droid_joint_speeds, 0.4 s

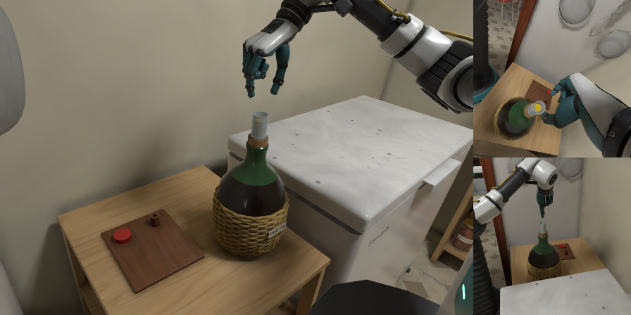R joints 30 78 100 113 -93 -45, 404 -434 414, 1 2 -100, 43 90 3, 28, tips 15 17 124, 15 77 125, 6 43 74, -10 40 66, -22 39 60. Torso joints 348. Base. Camera 146 148 608, 41 -77 -49, -86 -50 7

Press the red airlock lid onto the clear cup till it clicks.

[0.01, 0.00, 0.01, 0.00, 0.00, 0.01, 0.62, 0.000, -0.018, 0.003, 0.003, 0.020, 0.002, 0.000, 0.002, 0.030, 0.000, 0.000, 0.000, 0.000, 0.000, 0.000, 0.000, 0.000, 0.000, 0.000]
